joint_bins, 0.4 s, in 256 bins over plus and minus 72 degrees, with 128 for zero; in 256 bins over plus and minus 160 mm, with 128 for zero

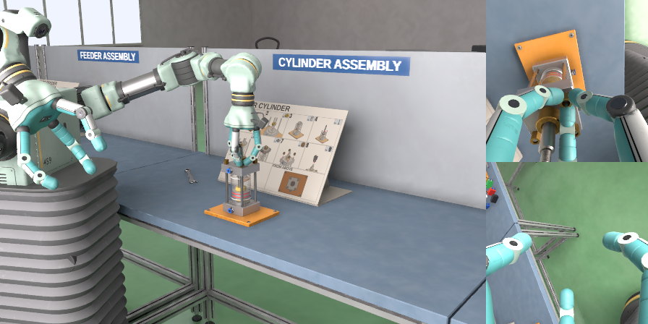R joints 151 83 -112 116 -130 109 5, 445 -481 307, 65 -11 -75, -74 13 -66, 86, tips 0 -51 147, 45 25 147, -45 25 147. L joints 112 22 -106 73 -101 109 -89, 570 128 166, -4 -2 -100, -22 -98 3, 8, tips 0 11 146, 11 -7 145, -11 -6 145. Torso joints 251. Base. Camera 860 -1203 504, -20 95 -24, 98 21 -2

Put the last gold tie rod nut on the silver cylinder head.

128 128 128 128 128 128 128 155 128 128 128 128 128 128 128 128 128 128 128 128 128 128 128 128 23 128 140 133 141 120 135 115 120 135 128 128 128 128
